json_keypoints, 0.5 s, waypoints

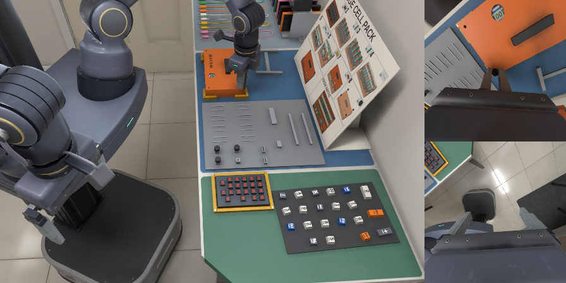R 327 -263 277, 0 0 -100, 0 -100 0, 110. L 387 370 50, 0 0 -100, 16 99 0, 14. Base. Camera 629 -432 777, -25 58 -77, 92 40 1
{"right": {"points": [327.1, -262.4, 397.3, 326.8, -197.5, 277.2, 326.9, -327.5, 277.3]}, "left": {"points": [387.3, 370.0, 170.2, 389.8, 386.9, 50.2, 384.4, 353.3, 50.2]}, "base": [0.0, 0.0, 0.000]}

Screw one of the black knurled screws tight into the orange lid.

{"right": {"points": [327.1, -262.2, 397.2, 326.9, -197.3, 277.1, 326.9, -327.3, 277.2]}, "left": {"points": [387.2, 369.6, 170.4, 390.7, 393.9, 50.4, 382.8, 345.4, 50.4]}, "base": [-0.1, -0.1, 0.000]}
